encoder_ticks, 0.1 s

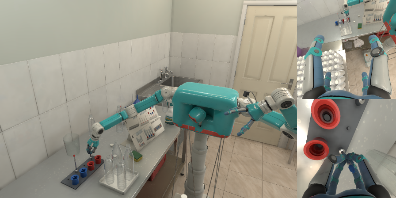R joints 28 54 -12 49 41 -70 96, 467 -698 80, 14 -31 -94, -37 -90 24, 4, tips 0 -8 124, 8 0 123, 0 10 124, -10 0 124. L joints 73 62 -21 88 -60 96 -92, 457 227 577, 7 -74 -67, -86 -39 34, 126, tips 0 73 123, 73 0 123, 0 -73 123, -73 0 123. Torso joints 608. Base. Camera 1400 248 1041, -82 -42 -39, -46 89 1
2367,2665,1907,2602,2514,1255,3137,4,0,-8,124,8,0,123,0,10,124,-10,0,124,2883,2756,1810,3045,1369,3136,997,126,0,73,123,73,0,123,0,-73,123,-73,0,123,608,0,0,2048

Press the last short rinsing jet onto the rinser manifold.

2361,2693,1921,2655,2524,1207,3148,0,0,-2,121,2,0,121,0,2,120,-3,0,120,2883,2756,1810,3045,1369,3136,997,126,0,73,123,73,0,123,0,-73,123,-73,0,123,608,0,0,2048
